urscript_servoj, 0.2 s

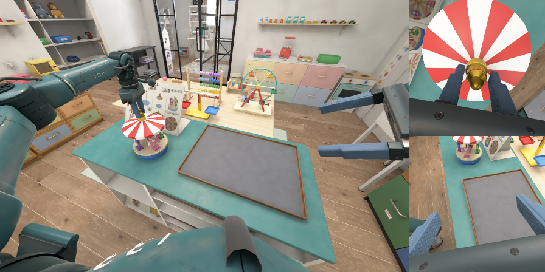R joints 67 81 -37 131 -61 62 -26, 364 -178 399, 35 73 -58, 94 -29 20, 110. L joints 95 45 -91 55 -89 94 -73, 581 402 233, 1 0 -100, -99 -13 -1, 35. Torso joints 383. Base. Camera 112 16 559, 74 14 -66, 19 -98 0
servoj([1.1635, 1.4123, -0.6401, 2.2896, -1.0651, 1.0743, -0.4575]) # right
rq_move(0) # right
servoj([1.6573, 0.7887, -1.5818, 0.9649, -1.5513, 1.6412, -1.2677]) # left
rq_move(173) # left
set_torso([0.383])
set_base([0.000, 0.000, 0.0000])

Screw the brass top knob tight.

servoj([1.1710, 1.4063, -0.6366, 2.2857, -1.0641, 1.0834, -0.4508]) # right
servoj([1.6872, 0.7848, -1.6351, 0.9549, -1.5119, 1.6293, -0.8201]) # left
set_torso([0.380])
set_base([0.000, 0.000, -0.0001])
